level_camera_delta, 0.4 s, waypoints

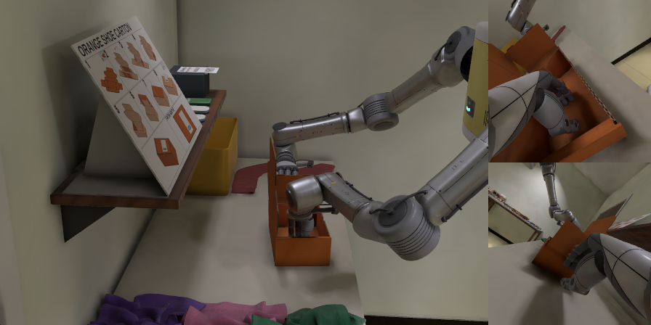R 152 744 1664, -4 74 -68, -4 -68 -73, 26, tips 15 29 134, 25 71 136, 6 71 135, -11 72 131. L 170 785 1435, 0 100 0, -1 0 -100, 38, tips 14 -22 133, 25 -77 134, 7 -76 134, -11 -79 132. Base. Camera 803, 0 35 94, 100 -1 0

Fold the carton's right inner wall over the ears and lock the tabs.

R497476459489492500501t500500500i500500500m500501500 L500516497500500500485t501490499i499504500m500500500r500500500 B500500500
